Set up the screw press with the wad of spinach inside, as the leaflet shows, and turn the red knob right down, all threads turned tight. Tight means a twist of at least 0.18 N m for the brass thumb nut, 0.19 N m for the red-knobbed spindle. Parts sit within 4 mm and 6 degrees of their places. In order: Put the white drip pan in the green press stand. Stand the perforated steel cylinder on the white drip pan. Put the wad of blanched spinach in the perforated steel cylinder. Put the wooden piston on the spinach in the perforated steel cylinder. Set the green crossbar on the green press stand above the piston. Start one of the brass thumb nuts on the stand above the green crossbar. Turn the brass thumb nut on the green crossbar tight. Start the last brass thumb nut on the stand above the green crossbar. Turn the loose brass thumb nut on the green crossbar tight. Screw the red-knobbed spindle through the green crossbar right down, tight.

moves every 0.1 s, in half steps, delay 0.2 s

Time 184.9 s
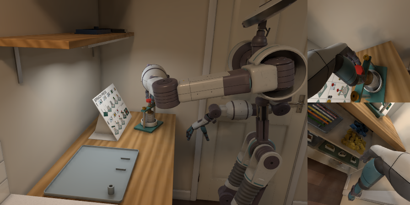C518 R590702653509599505403508524119t521486652i530630654m506630655e723628641 L499625642500600500523500403043t528474654i530413655m506409655e516573502

L498484499t499502500i500498500m500497500
L500470500t497506500i499493500m500494500
L503456499t495510499i500488499m500491500
L508446496500496500500t496511500i500488500m500489500e495464497
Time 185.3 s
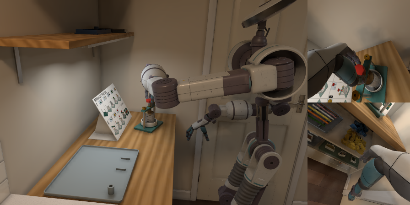C518 R590702653509599505403508524119t521486652i530630654m506630655e723628641 L498623642500600500522500402047t527476654i530410655m506407655e515571502

L528446483500486500500t497510500i500489500m500489500e493462481
L553450468500476500500t498508500i500492500m500492500
L569462455498470499500m500497500
L572460454500470500500m500499500
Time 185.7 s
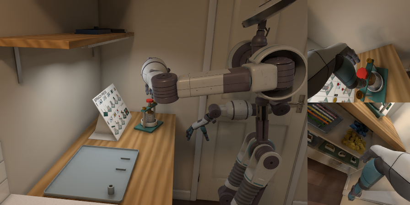C518 R590702653509599505403508524119t521486652i530630654m506630655e723628641 L502612639500600500529500404074t522489654i530395655m506394655e514565498

L564466458500474500500
L554474466498478499500
L541482475498482499500e499484490
L530490484498486499500e499486494
